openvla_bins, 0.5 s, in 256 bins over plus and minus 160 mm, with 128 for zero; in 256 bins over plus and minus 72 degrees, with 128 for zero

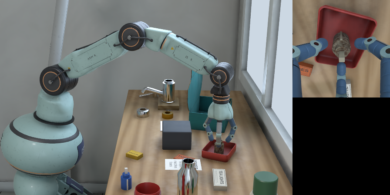R 269 157 1713, 1 95 31, 74 20 -64, 51, tips 0 -34 146, 29 17 146, -29 17 146. Base. Camera 749, 0 -95 -32

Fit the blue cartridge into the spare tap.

91 101 89 129 172 143 93 128 128 128 128 128 128 128 128 128 128 128 128
